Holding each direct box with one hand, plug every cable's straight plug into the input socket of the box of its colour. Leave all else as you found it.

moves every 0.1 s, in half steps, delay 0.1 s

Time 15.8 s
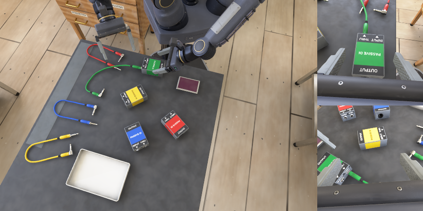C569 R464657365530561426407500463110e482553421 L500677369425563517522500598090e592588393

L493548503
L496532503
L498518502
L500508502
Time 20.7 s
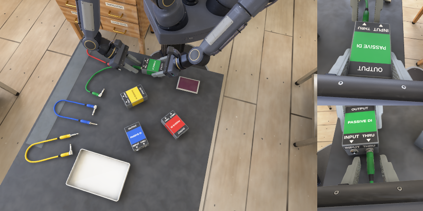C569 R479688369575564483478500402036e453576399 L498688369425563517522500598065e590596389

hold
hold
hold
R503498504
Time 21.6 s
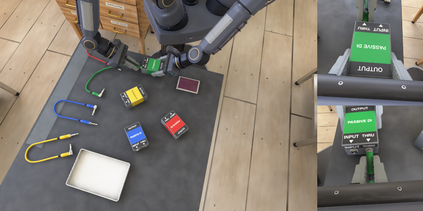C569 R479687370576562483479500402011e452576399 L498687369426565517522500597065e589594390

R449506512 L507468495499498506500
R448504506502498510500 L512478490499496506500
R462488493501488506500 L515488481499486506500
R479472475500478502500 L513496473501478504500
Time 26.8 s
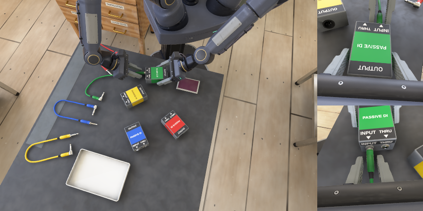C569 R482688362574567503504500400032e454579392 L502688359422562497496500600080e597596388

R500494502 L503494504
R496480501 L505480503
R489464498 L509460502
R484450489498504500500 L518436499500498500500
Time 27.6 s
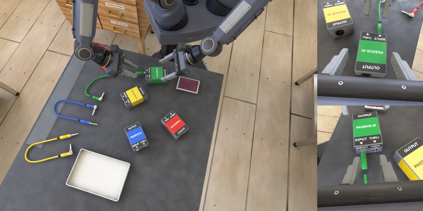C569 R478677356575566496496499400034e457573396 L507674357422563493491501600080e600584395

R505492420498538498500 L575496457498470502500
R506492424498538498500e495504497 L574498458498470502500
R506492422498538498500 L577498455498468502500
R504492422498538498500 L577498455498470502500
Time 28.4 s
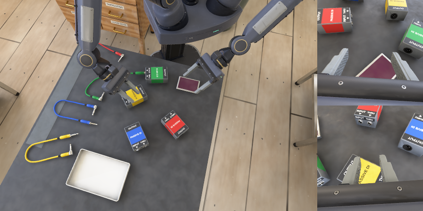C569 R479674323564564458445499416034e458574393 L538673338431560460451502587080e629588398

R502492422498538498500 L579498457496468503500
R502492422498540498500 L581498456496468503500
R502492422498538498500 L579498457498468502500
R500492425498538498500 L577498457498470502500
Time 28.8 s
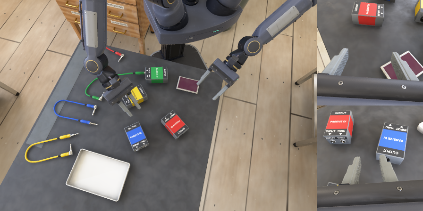C569 R480673307552563442426499433034e459575390 L554673330440558445433502574080e644598400

R499492431498536498500 L572498460498472502500
R500494447498528498500 L558498471496478503500
R499496464500520500500 L541498480498484502500
R501496484500510500500 L519498492
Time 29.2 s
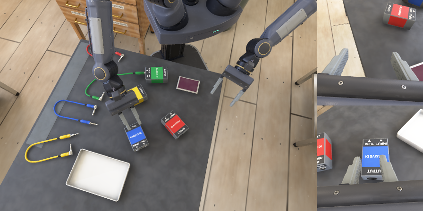C569 R479672292536561430411500454034e460578385 L569673321452556433419501559080e653605404

L506498499500496500500
hold
R500498502
R500498502498500500540
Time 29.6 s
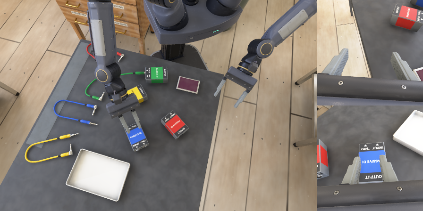C569 R480672290534561429410500457034e460578385 L570673320454557432417501556080e653606404

R500502502498500500540
R500506502500500500540
R500512500500500500540
R500516498500500502540
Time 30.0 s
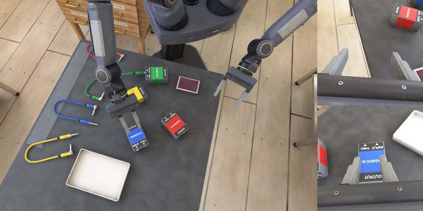C569 R479673290534561429410500457040e460579385 L570673320454557432417501556080e653606404

R499524496500502502536
R501532496
R503546493
R505552493
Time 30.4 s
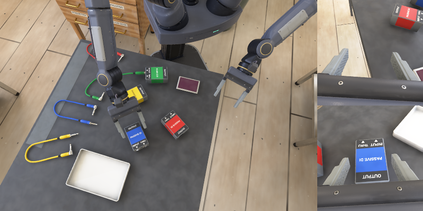C569 R479678289533562429409500458085e458582382 L570673320454557432417501556080e653606404

R503542495
R502524500
R500508502
hold
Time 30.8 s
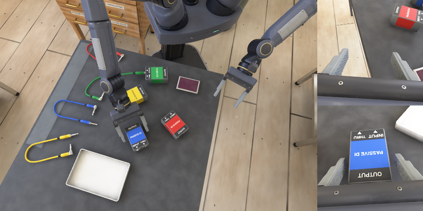C569 R480687288533562429409500458090e454590379 L570673320454557432417501556080e653606404

hold
R500496502500500500460
R500496502500500500460
R502496502500500500460
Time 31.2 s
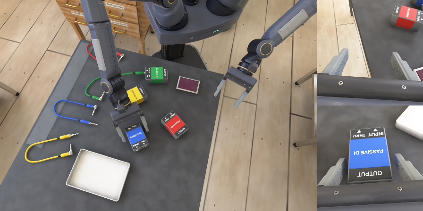C569 R480688288533562429409500458090e454590379 L570673320454557432417501556080e653606404

R502498502500500500460
R502498502500500500460
R500498502498500500490
R500498502498500500490
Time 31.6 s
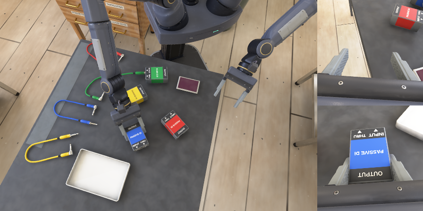C569 R480687288533562429409500458065e454590379 L570673320454557432417501556080e653606404

R500488502500500500490 L507498507
R500474502 L516498511500496500500
R505448503 L533496522500492500500
R509428506502502500500 L549498532502488500500
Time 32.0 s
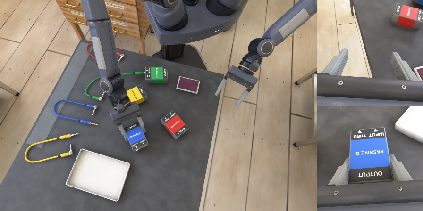C569 R480685288533562429409500458065e455588379 L572673321455557431416501555080e655606405

R523424514508508499500 L558498538502488500500
R542438521516516499500 L560500540502486500500
R554456527520522498500 L558498536502486500500
R558470528518522499500 L551498533502488500500
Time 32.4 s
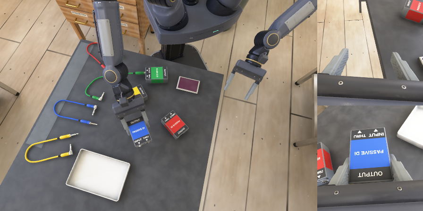C569 R487671291527569432406504467065e468573384 L585673329463558428411500546080e664606415

R554480529516522499500 L544498528502490500500
R554486527514520499500 L538500528502490500500
R551488525512520500500 L535500524502490500500
R548490526510520500500 L533498522502492500500
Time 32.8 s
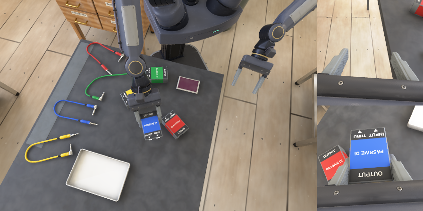C569 R497669296518575436402507480065e479567386 L593672334468559426408500540080e667605420

R552490527511520502500 L530498521502492500500
R558492528509522502500 L526498518
R564494529505524503500 L521500514500496500500
R571498532503526506500 L514500512500496500500
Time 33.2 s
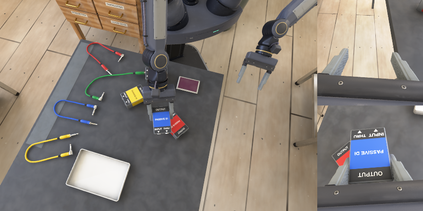C569 R507667301508579440400507495065e499561387 L598672337471560425407500536080e670604426

R584502537500528508500 L508500509
R593502540494530509500 L503498504
R591506540487528508500
R578510534483524509500
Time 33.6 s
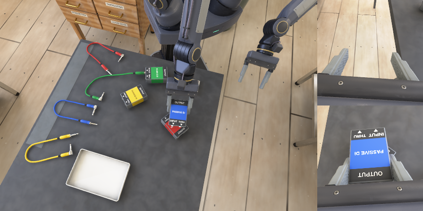C569 R524668308491579439401502516065e534562394 L600672338472560425406500534080e671604427

R571516530481520508500
R566520528479516508500
R560524525479514506500e635630593
R547536522481510506500e606630576
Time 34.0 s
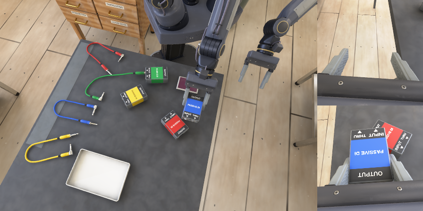C569 R538672314478569431404499529065e567578410 L600672339472560425406500534080e671603427

R535552516485508505500e574618549
R518562509490504502500e548596519
R507560503496502501500e536592509
R500542502e523568506
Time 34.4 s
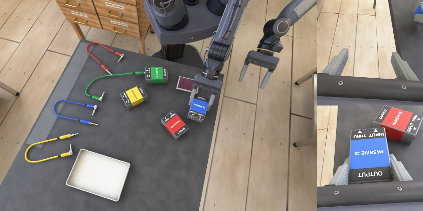C569 R545682317473562426406500534065e584602421 L600672339472560425406500535080e671603427

R498524502e513540504
R498506502e501510496
Re499502494
R496500501
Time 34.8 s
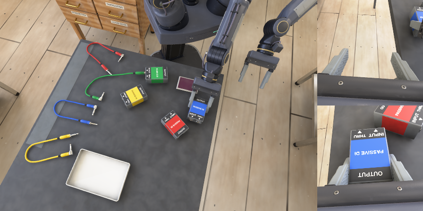C569 R545687317473561426406500534065e587611422 L600672339472560425406500534080e671603428

hold
hold
hold
L496498501
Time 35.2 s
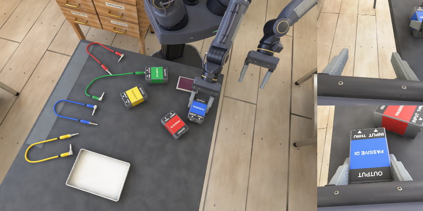C569 R545687317473562426406500534065e587611422 L600672339472560425406500534080e671603427

L494498501
hold
hold
hold
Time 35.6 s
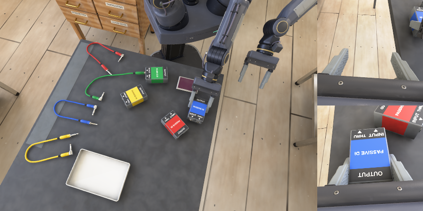C569 R545687317473562426406500534065e587611422 L600672339472560425406500534080e671604427

R496502501500500500515 L496500501500500498510
hold
L498498500500500500500
hold
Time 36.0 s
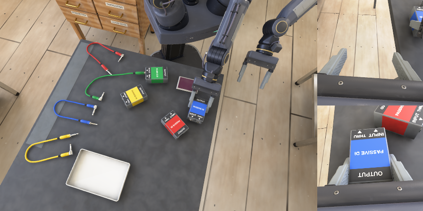C569 R545687317473561426406500534065e587611422 L599673339473560425406500535090e671604427

hold
hold
R500490502e493478493 L492498500
R501474506e479438488 L481500495
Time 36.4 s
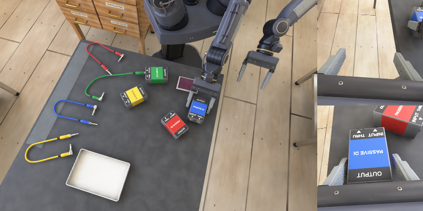C569 R545688317473561426406499534080e587612422 L600672338472560425406500534090e671603427

R496452509502500498500e455390478 L463500489
R488432510503500495500e422352466 L444498482
R471432509509500492500e402350457 L429498477
R440458505518500488500 L422498476
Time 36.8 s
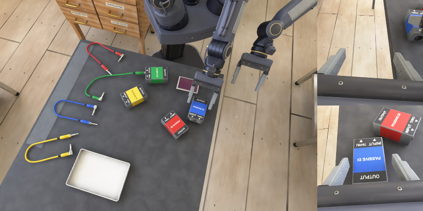C569 R544677318475563427406501534080e579592418 L591672335472560425406500535090e668605421

R416482497525498481500 L420500474
R401500492526498475500e425452424 L420498472
R397506491525496469500 L420498472
R395506491520496466500 L422498474
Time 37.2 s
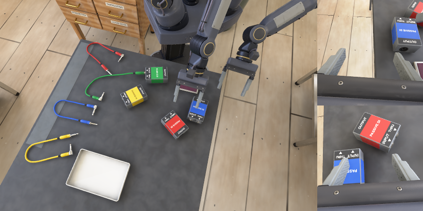C569 R528674317485577438406509533080e561574406 L576673330472560425406500534090e659609407

R390502490514494465500 L422498474
R392502488506492468500e394486412 L422498476e438518449
R390500486501488471500e392498414 L422498474500498498500e434518451
R392500486494486477500e392508423 L426500475
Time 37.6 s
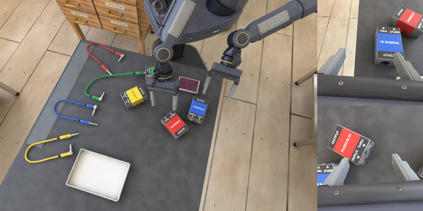C569 R506675315507583445409528530080e540569388 L559673324473560425406500534090e646611396

R391498484490482481500e391518429 L433498478
R389498484485480486500e394528434 L448498485
R389496484484476493500e395536440 L468498490
R390496486481472497500e398542446 L485498497
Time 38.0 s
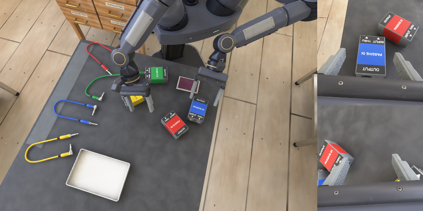C569 R483675311525577441410541515080e518572373 L547673319474560425406501534090e634614389

R393496485478470502500e401550451
R400498488478470504500e407554460
R408498489479468506500e413556467
R415496489477466508500e418556475
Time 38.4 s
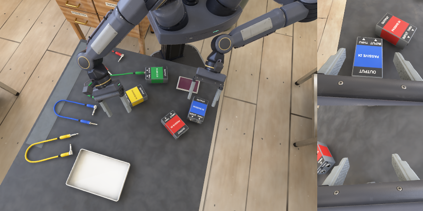C569 R462675307537569438409540490080e498581364 L546673319474560425406501534090e632614388

R423498492478468510500e423556482
R429498493480468512500e431554489
R432498494480468512500e431556492
R436496494480468514500e434554496
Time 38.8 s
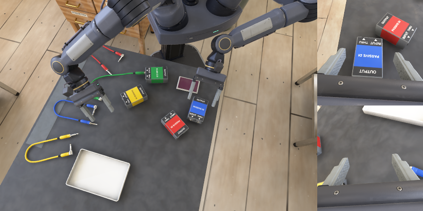C569 R446675305547563438412529463080e482592360 L546673319474560425406501534090e632614388

R440498495480468514500e439554499
R448498495483466515500
R453500497485468515500
R455498496485468517500
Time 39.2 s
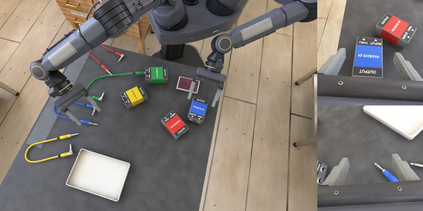C569 R434675304556560443422515439080e469603360 L546673319474560425406501534090e632614388

R459498498485472515500
R467498500488478512500
R480498502493486507500
hold
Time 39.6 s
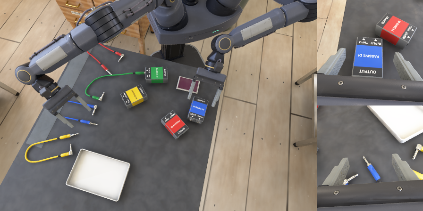C569 R426675303560561448434502425080e460612362 L546673319474560425406501534090e632614388

hold
R502498502
R502498502498500500500
hold
hold
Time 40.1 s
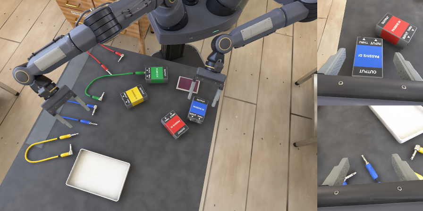C569 R425675303560561449435501424080e458614363 L546673319474560425406501534090e632614388

hold
hold
L505498503
hold
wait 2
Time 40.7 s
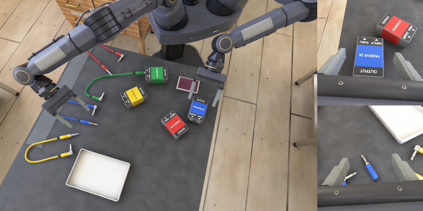C569 R425675303560561449435500424080e458614363 L546673319474560425406501534090e633614388

R500502502500500500462 L500504502
R500506502 L502512500
R502512502500502500500 L502524498500500502500
R502516502 L500530498
R502518502500502502500 L500532498
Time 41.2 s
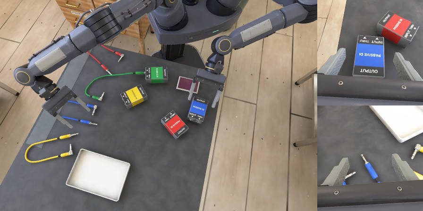C569 R425677303560561448435501424080e458614362 L546675319473560425406500534090e633616387

R503518504 L497532496
R503518504 L499532494
R502520502 L497532496
R502528500 L500526498
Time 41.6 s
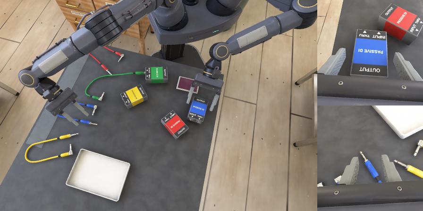C569 R426681303559562448434500425042e458616362 L546682317473560425406500534090e632621386

R504536501500500502500e503526493 L500520500
R504534501e503526493 L502514500
R502522502e500518498 L500508502
R500510502e498512500
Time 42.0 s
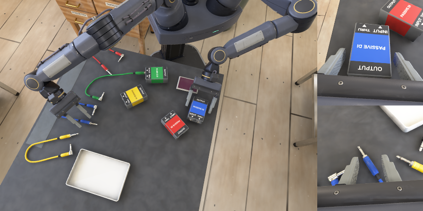C569 R426688302559562448434500425042e458621361 L546687317473560425406500534090e631625385

hold
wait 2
R502498502500500500460 L502498502500500500460
R500498502500500500460 L502498502500500500460
R500498502500500500460 L502498502500500500460
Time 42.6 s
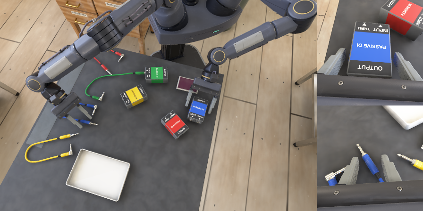C569 R426689302559562448434500425042e458621361 L545688317473560425406500534090e631625385

hold
R503496504498500500465 L500498502500500500460
L500498502500500500460
L500498502500500500490
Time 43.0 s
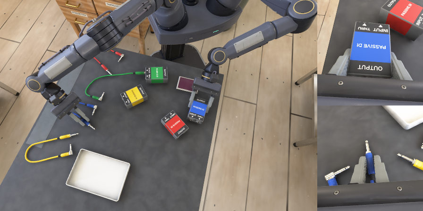C569 R426689302559562448434500425012e458621361 L546688317473560425406500534065e631625385

L500498502500500500490
R500490502 L500490502500500500490
R500474502 L500476502
R503452504 L498452502498502500500
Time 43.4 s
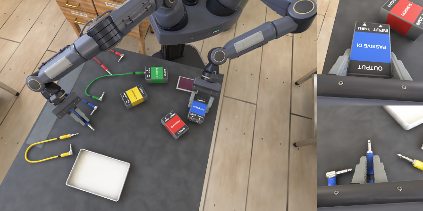C569 R426689302559562448434499425011e458621361 L546688317473561425406500534065e631625385

R507432505500498500500 L496432503496504503500
R518432509500492500500 L486434503495510505500
R533448514500484500500 L472452501494520509500
R546468518500476500500e521486490 L462474501492530512500
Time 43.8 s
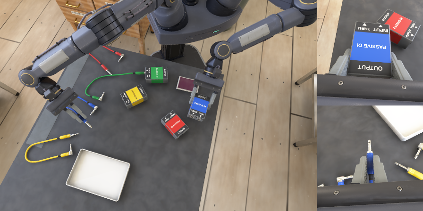C569 R427678303560562449435499424011e460613361 L544677317470559425407499537065e632617387

R555478520500472500500 L456486502490534514500
R557484524500472498500 L452490503490536514500
R558486526500470498500e518478499 L448492506492538512500
R558486526500470500500e513472502 L450494505494540509500
